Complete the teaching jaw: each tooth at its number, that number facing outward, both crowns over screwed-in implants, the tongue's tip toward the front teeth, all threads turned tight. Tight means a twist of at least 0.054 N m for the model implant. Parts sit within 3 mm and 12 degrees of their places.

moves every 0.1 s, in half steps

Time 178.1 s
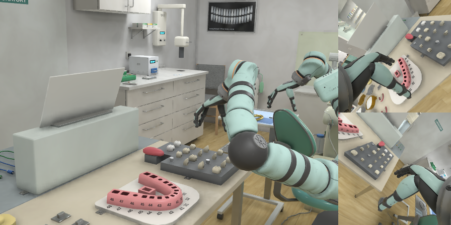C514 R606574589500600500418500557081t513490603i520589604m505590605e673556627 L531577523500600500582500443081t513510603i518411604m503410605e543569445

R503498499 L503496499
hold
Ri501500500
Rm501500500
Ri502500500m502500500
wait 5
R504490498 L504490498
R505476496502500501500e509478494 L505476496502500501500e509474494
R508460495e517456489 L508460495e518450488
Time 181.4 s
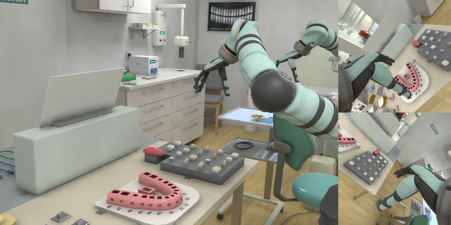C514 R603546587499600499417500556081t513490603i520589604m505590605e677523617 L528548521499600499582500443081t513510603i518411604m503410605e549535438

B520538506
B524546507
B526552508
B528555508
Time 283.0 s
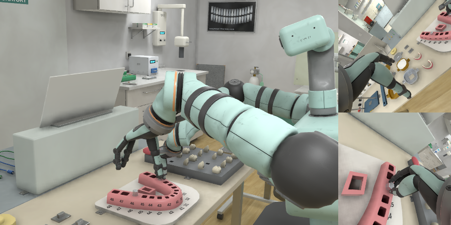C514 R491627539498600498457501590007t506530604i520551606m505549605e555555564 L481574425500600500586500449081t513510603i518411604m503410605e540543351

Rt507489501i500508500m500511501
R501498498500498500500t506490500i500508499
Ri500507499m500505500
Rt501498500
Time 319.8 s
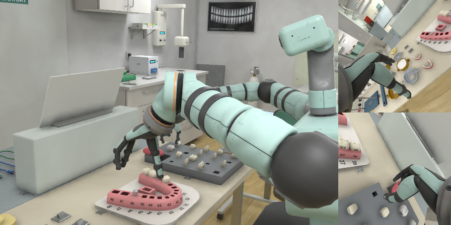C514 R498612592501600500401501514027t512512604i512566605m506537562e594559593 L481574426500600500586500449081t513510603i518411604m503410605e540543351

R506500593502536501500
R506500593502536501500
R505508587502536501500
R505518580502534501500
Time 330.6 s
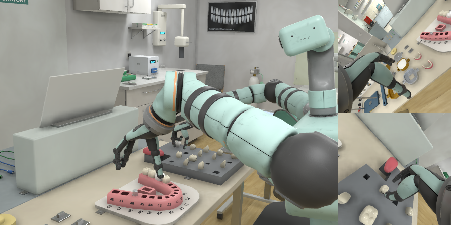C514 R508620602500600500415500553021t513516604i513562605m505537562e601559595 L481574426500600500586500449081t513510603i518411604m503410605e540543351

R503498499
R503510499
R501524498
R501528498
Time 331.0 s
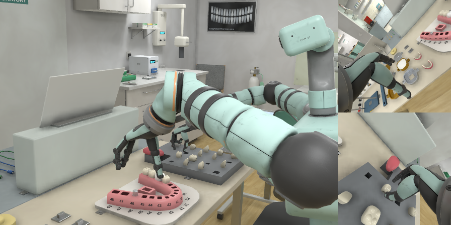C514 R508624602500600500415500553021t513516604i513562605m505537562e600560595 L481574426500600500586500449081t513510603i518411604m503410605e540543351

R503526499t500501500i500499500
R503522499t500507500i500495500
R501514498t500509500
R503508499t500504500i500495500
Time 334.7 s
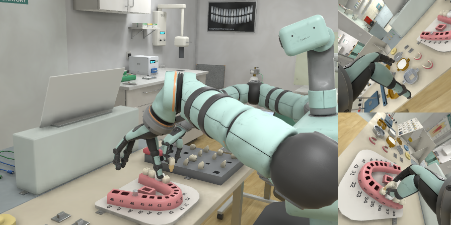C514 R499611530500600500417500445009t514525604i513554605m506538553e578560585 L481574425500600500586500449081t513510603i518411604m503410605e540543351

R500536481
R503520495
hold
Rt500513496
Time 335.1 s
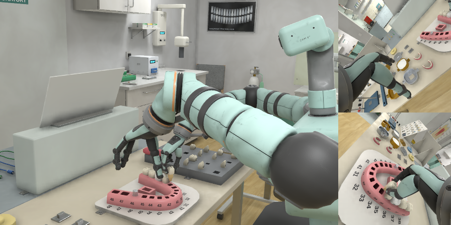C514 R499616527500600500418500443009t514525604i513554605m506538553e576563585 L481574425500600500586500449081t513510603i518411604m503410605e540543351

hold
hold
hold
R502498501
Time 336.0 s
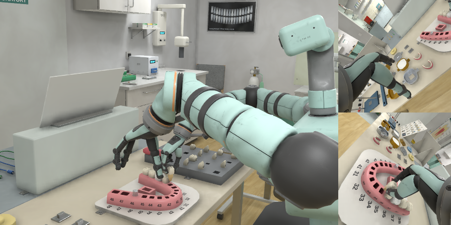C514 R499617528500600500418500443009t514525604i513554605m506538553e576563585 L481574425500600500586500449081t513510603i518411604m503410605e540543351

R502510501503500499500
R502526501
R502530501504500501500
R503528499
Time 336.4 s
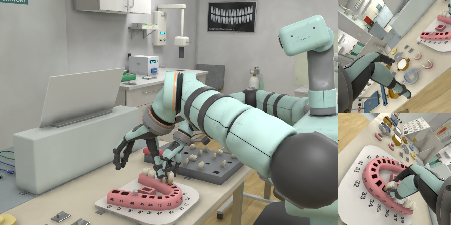C514 R498622528500600502418502443009t514525604i513554605m506538553e575566584 L481574425500600500586500449081t513510603i518411604m503410605e540543351

R503524499
R504518501
R504514501
R503508499t500510497i502490497
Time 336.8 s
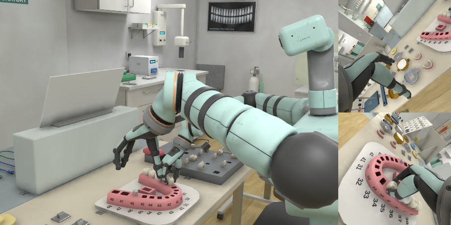C514 R499627528500600502418502443009t514525604i513554605m506538553e575569584 L481574425500600500586500449081t513510603i518411604m503410605e540543351

Rt500503499i501496499
Rt500499500i500501500
Rt500499500
Rt500498500i499502500
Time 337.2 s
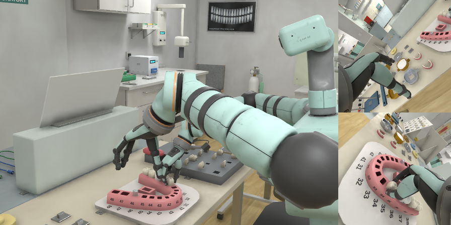C514 R499627528500600502418502443012t513523604i513556605m506538553e575569584 L481574425500600500586500449081t513510603i518411604m503410605e540543351

R502496501t500498500i500502500
Rt500498500i500503500
R503492499i500502500
R504472501t500497500i500503500m500499503
R506450506500502500500t500496500m500500505
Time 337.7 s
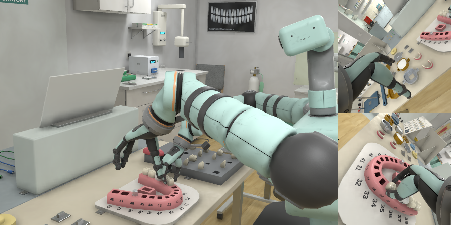C514 R498624528500600502418502443015t513521604i513559605m506538553e575567584 L481575425500600500586500449081t513510603i518411604m503410605e540543351

R514440526500512500500i500502500m500500505
R524440551500522500500m500500505
R534456575500528500500i500501500m500500504
R542474592500532500500m500499504
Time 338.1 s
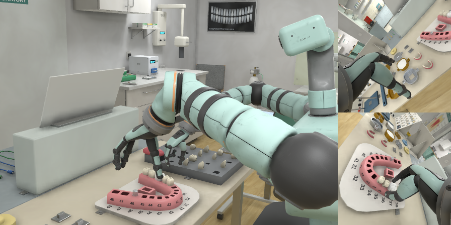C514 R503613538500600503410501456019t513518604i513561605m506537559e584559589 L481574425500600500586500449081t513510603i518411604m503410605e540543351

R544486598500534500500
R544494598498534499500
R544496598498534499500
R544498598500534500500
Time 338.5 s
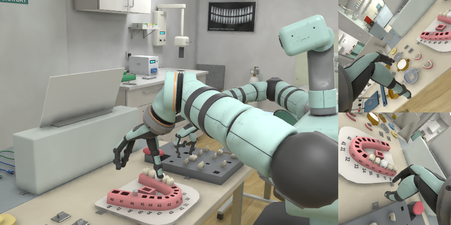C514 R512612560501600501402501480019t513517604i513561605m506536562e602557594 L481574426500600500586500449081t513510603i518411604m503410605e540543351

R542498600500534500500m500500501e562484507
R544498598500536500500
R544496598502536501500
R544496598500534500500
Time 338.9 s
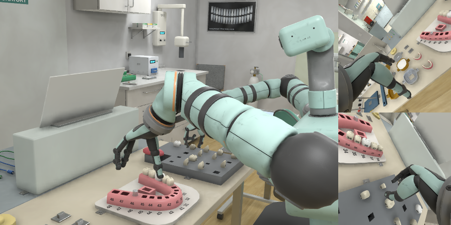C514 R522612582500600501400500507019t513517604i513561605m506536562e616554596 L481574426500600500586500449081t513510603i518411604m503410605e540543351

R542498600500534500500
R544498598500534500500
R542500597500534500500
R541504594500534500500
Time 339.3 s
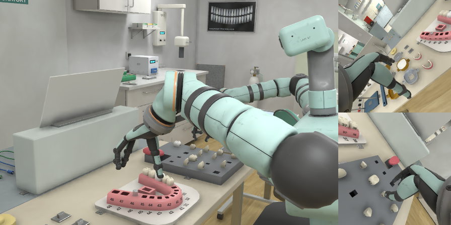C514 R531612604500600500406500533019t513517604i513561605m506536563e626553595 L481574426500600500586500449081t513510603i518411604m503410605e540543351

R538514585502530501500
R532524569503526499500
R519530544501520498500
R510532521500512500500
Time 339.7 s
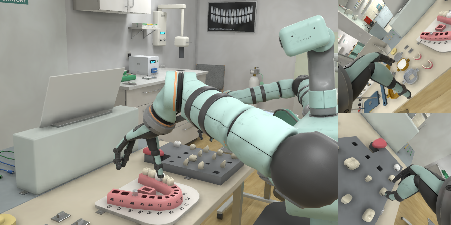C514 R537617619500600499414501551019t513517604i513561605m506536563e628554595 L482574426500600500586500449081t513510603i518411604m503410605e540543351

R505520508
hold
hold
hold
hold
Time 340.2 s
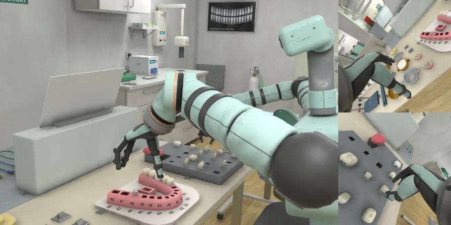C514 R538620620500600500415500553019t513517604i513561605m506536563e628555595 L481574426500600500586500449081t513510603i518411604m503410605e540543351

hold
hold
R501496496
hold
R501496498
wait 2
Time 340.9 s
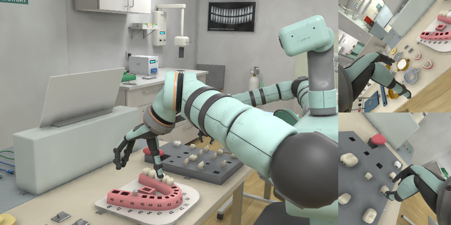C514 R538620620500600500415500553019t513517604i513561605m506536563e628555595 L481574426500600500586500449081t513510603i518411604m503410605e540543351

R503512499
R503526499
R503530499
R503526499t500502500i500498500e491508503
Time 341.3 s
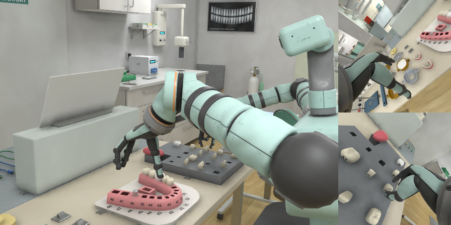C514 R538626620500600500415500553019t513517604i513561605m506536563e627557595 L481574426500600500586500449081t513510603i518411604m503410605e540543351

R501520498t500507500i500492500e491502503
R501514498t500501500i500498500
R501506498t500506499i501494499m500500498
R501500498t500502500i500497500m499500500
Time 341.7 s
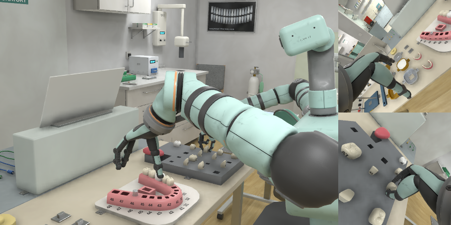C514 R538629620500600500415500553012t513522604i513556605m506537562e626558596 L481574426500600500586500449081t513510603i518411604m503410605e540543351

hold
R503498499t500501501i500500501m500500501
Rt500502501i500502500
Rt500503501
R501494498t500504499i500493498
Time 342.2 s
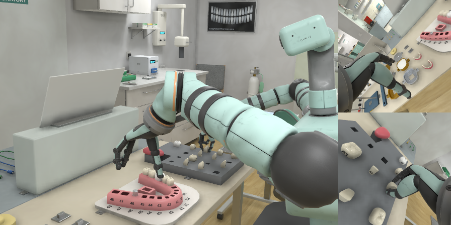C514 R538629620500600500415500553010t513525605i513557605m505536562e626558596 L481574426500600500586500449081t513510603i518411604m503410605e540543351

R501474498t500509497i501487497m500500497
R499448497t501513495i502483495
R498428489500494500500t501514495
R493418474500488500500m500500497
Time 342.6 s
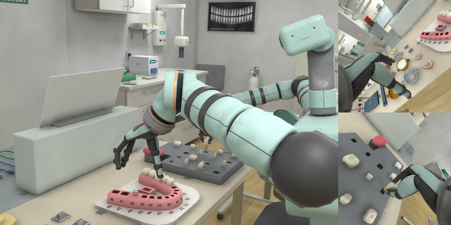C514 R537617619500600500413500550007t513525604i513553605m505536560e628554595 L481574426500600500586500449081t513510603i518411604m503410605e540543351

R483428446500480500500i502487496
R475446421500474500500m500500497
R468466407500472500500m500500497
R464480402500470500500
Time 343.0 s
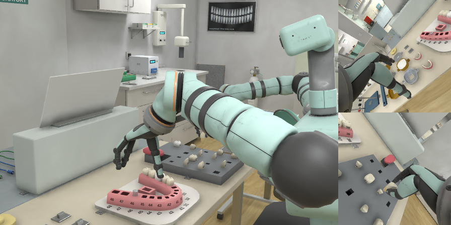C514 R531607601500600501405500532007t513525604i513553605m506537556e627551594 L482574426500600500586500449081t513510603i518411604m503410605e540542351

R465490400500470500500
R464494398498470499500i502486495m500500498
R466496399498472499500e453502503
R466496399499472502500e445502500
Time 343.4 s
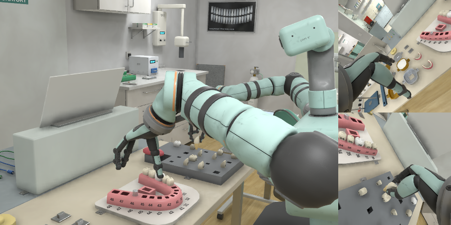C514 R523607579500600501401500511007t513525604i513553605m506537554e618552595 L481574426500600500586500449081t513510603i518411604m503410605e540543351

R466496399499470502500e442504498
R466498399498470499500m500501499e437506497
R466498399500470500500e431508493
R466498399499472502500e428510489
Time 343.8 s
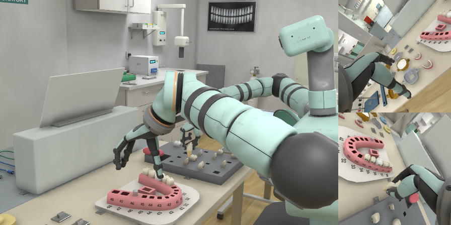C514 R514607557500600501401500488008t513525604i513553605m506538553e604553594 L481574426500600500586500449081t513510603i518411604m503410605e540543351

R466496402499472502500e429506484
R466496402500470500500
R466500402498470499500
R467506404497472501500
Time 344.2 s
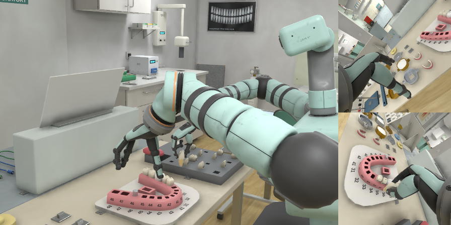C514 R506607535501600500406501466008t513525604i513553605m506538553e587554590 L481574425500600500586500449081t513510603i518411604m503410605e540543351

R473518418499476502500
R480530436499482502500
R489538462499490502500
R498536484
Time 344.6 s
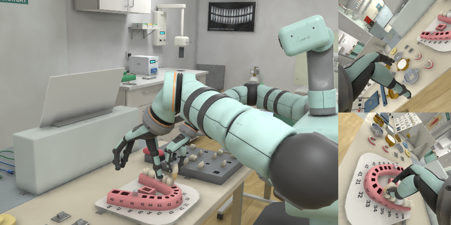C514 R502615523501600500410501456008t513525604i513553605m506538553e576560584 L481575425500600500586500449081t513510603i518411604m503410605e540543351

R502520497
hold
hold
hold
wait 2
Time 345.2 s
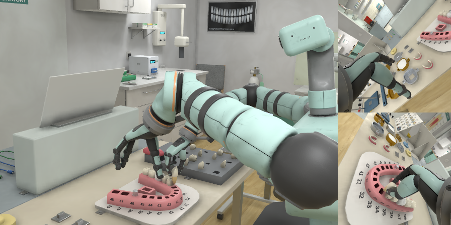C514 R502616522500600500410500456008t513525604i513553605m506538553e575562584 L481574425500600500586500449081t513510603i518411604m503410605e540543351

R505498503
hold
hold
hold
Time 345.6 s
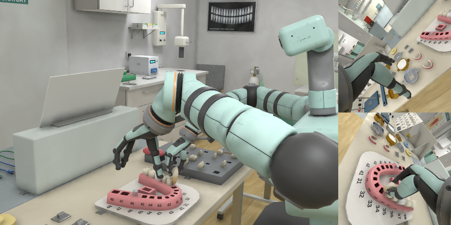C514 R502617523500600500410500456008t513525604i513553605m506538553e575562584 L481574425500600500586500449081t513510603i518411604m503410605e540543351

R503510499502500501500
R503524499503500502500
R503530499502500504500
R503528499
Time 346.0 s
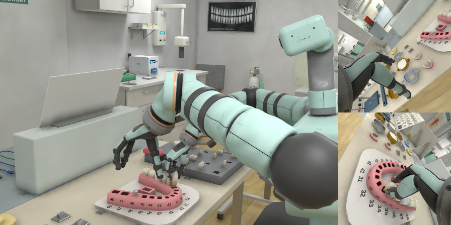C514 R502621523499600501410500456008t513525604i513553605m506538553e575565584 L481574425500600500586500449081t513510603i518411604m503410605e540543351

R503524499502500501500
R503520502
R503512502
R503508499t501510498i502489497
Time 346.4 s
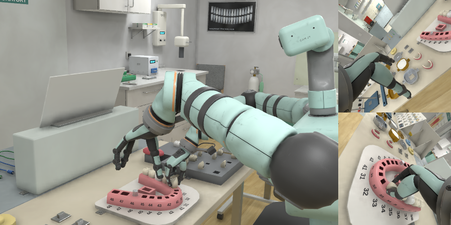C514 R502626523498600502410500456008t513525604i513553605m506538553e575568584 L481574425500600500586500449081t513510603i518411604m503410605e540543351

R503502499t500503499i500496499
Rt500499500i500501500
R503496502t500499500i500501500
Rt500499500i500502500
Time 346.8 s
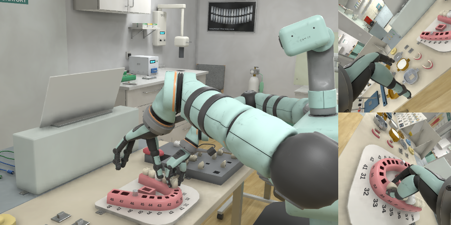C514 R502627523498600502410500456010t513523604i513555605m506538553e575568584 L481574425500600500586500449081t513510603i518411604m503410605e540543351

R503496499t500498500i500502500
Rt500497500i500503500
Rt500500499i500500499
R502482501t500497500i500503500m500499504
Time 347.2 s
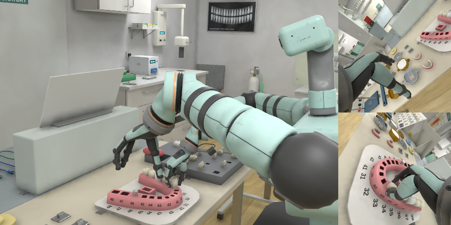C514 R502626523499600502410500456013t513522604i513557605m506538553e575568584 L481574425500600500586500449081t513510603i518411604m503410605e540543351

R503460502m500499506
R506446513500508500500m500499507
R509440534500520500500i500502500m500500505
R514450555499530502500m500500504
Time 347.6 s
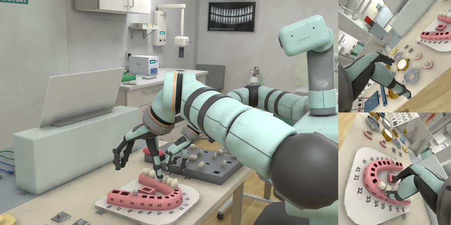C514 R503615528498600502406499465016t513519604i513560605m506536560e577561585 L481574425500600500586500449081t513510603i518411604m503410605e540543351

R517466569499536502500
R517480576498536499500
R519490577498536499500t500499500
R519494577500538500500
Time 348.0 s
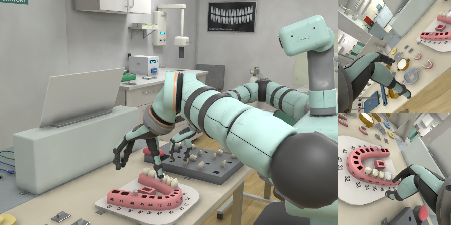C514 R507612544499600501400499493017t513519604i513560605m506536562e588557590 L481574426500600500586500449081t513510603i518411604m503410605e540543351

R519496577500538500500
R517496576500536500500e534488510
R518496579501536498500e531488508
R518500579501536498500e529494507
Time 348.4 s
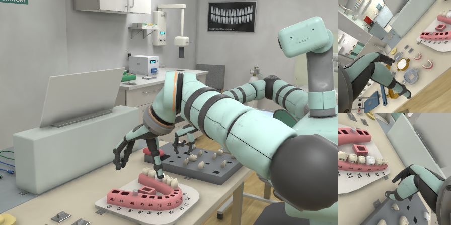C514 R510612562500600501402499521017t512518604i513560605m506536562e596555593 L481574425500600500586500449081t513510603i518411604m503410605e540543351

R518502579500538500500e527496506
R518510574500538500500
R517522569500536500500
R513528554500528500500
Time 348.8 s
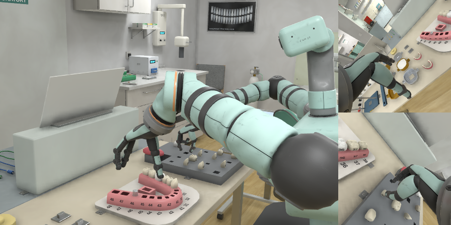C514 R514616577500600500412500547017t512518604i513560605m506536562e602555594 L481574426500600500586500449081t513510603i518411604m503410605e540543351

R508534532500518500500
R505526515500510500500
hold
hold
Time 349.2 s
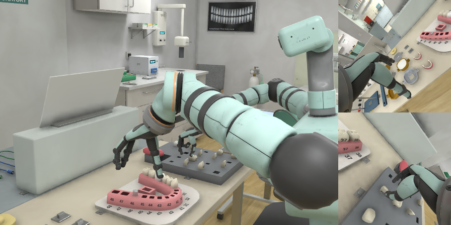C514 R514620581500600500415500553017t512518604i513560605m506536562e602558595 L481574426500600500586500449081t513510603i518411604m503410605e540543351

hold
hold
hold
R501498498
hold
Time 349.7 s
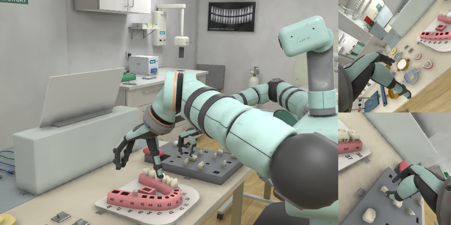C514 R514620580500600500415500552017t512518604i513560605m506536562e602558595 L481574426500600500586500449081t513510603i518411604m503410605e540543351

hold
R503500499
R503512499
R503524499
R503528499
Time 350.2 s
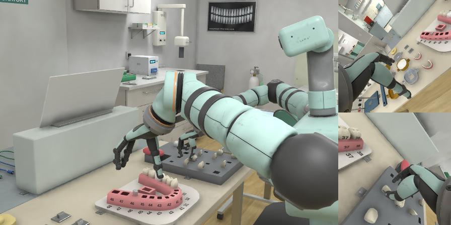C514 R514623580500600500415500552017t512518604i513560605m506536562e602559595 L481574425500600500586500449081t513510603i518411604m503410605e540543351

R501526498t500502500i500498500
R501520498t500508500i500493500
R503512499t500501500i500497500
R502506501t501506499i501495499m500500499
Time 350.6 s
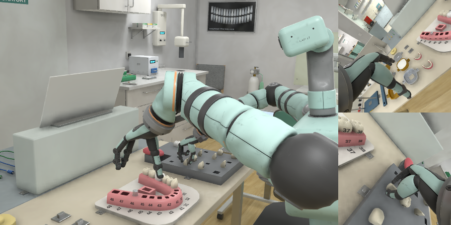C514 R514628580500600500415500552011t513523604i513556605m506536562e601562595 L481574426500600500586500449081t513510603i518411604m503410605e540543351

R502502501t500502500i500498500m499500500
R503500499i500497500
Rt500502501
Rt500503500i500497500
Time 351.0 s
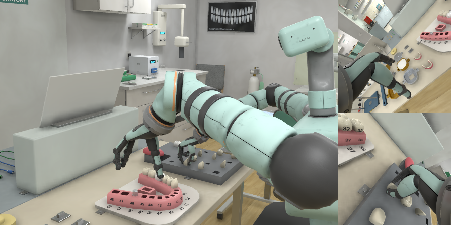C514 R514629580500600500415500552008t513525604i513554605m505536562e601563595 L481574426500600500586500449081t513510603i518411604m503410605e540543351

Rt500500501i499500500
R503494499t501505499i501495499
R503474499t501510497i502489497m500500498
R501452498t501513495i502486495m501500497
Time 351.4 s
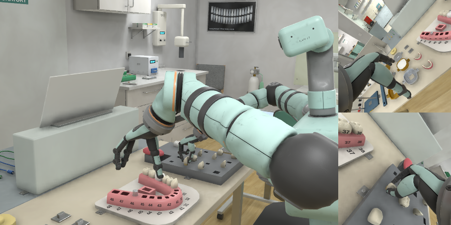C514 R514626580500600500415500553005t513527604i513552605m505536561e601562595 L481574426500600500586500449081t513510603i518411604m503410605e540543351

R501432491500496500500
R500422478500490500500t501514495i502486495m500500497
R495428453500482500500i502487496m500500497e491460492
R489444426500474500500e478470490
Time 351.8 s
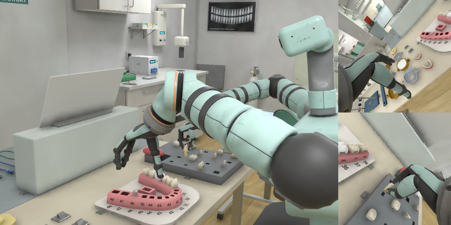C514 R513611573500600500410500543005t513527604i513552605m505536557e602554594 L482574426500600500586500449081t513510603i518411604m503410605e540543351

R485462409500472500500m500500497
R485476402500470500500
R486488400498470499500
R486492400500472500500m500501498
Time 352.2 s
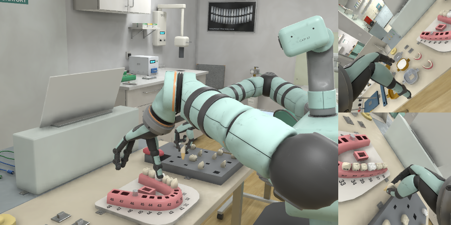C514 R509607551500600500403500522005t513527604i513552605m505536555e593552591 L481574426500600500586500449081t513510603i518411604m503410605e540543351

R486494400500472500500
R486496400497470501500
R488502401497470501500
R488508406500472500500
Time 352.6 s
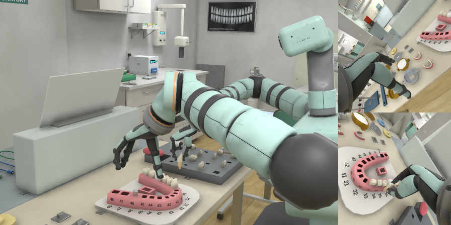C514 R506607529500600500400500500005t513527604i513552605m506537553e580553586 L481574425500600500586500449081t513510603i518411604m503410605e540543351

R490520420500476500500
R493532438499482502500
R497536465499490502500
R502534487
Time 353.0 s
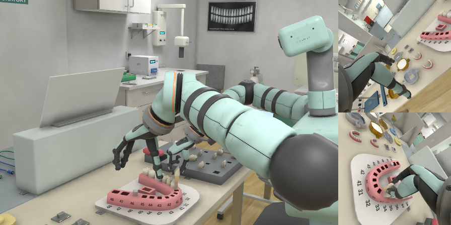C514 R503615517500600501401500489005t513527604i513552605m506537553e570558580 L481575425500600500586500449081t513510603i518411604m503410605e540543351

R503520495
hold
hold
hold
R503512502
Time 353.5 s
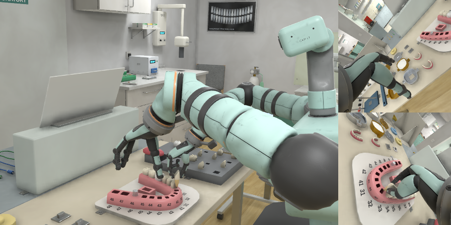C514 R504616517500600501401500489005t513527604i513552605m506537553e569560580 L481574425500600500586500449081t513510603i518411604m503410605e540543351

R502526504
R502530504501500503500
R503528502501498503500
R504524501e498514499
